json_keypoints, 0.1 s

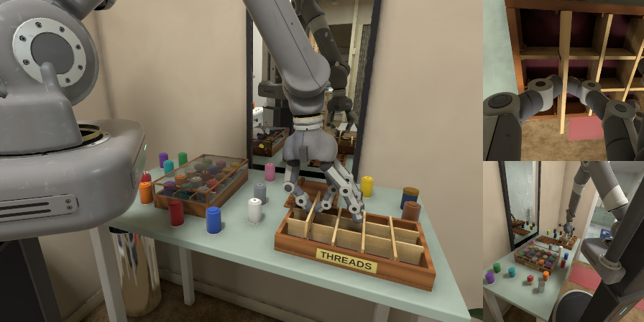R 511 104 81, 10 -8 -99, 77 -62 13, 0, tips 0 -12 175, 30 95 176, 0 10 177, -30 94 176. Base. Camera 222 -392 375, 23 92 -32, 97 -24 -1
{"arm": {"points": [498.9, 113.6, 199.9, 503.7, 110.3, 79.6, 519.2, 98.0, 82.3], "thumb": [0.0, -11.6, 174.7], "index": [30.3, 94.9, 176.5], "middle": [0.0, 9.6, 177.2], "ring": [-30.3, 94.4, 175.8]}, "base": [0.0, 0.0, 0.000]}

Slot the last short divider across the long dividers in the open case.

{"arm": {"points": [494.8, 115.7, 178.8, 502.3, 110.3, 58.8, 517.7, 97.9, 61.9], "thumb": [0.0, 9.3, 164.2], "index": [30.3, 94.8, 176.6], "middle": [0.0, -23.2, 157.6], "ring": [-30.3, 94.5, 175.8]}}
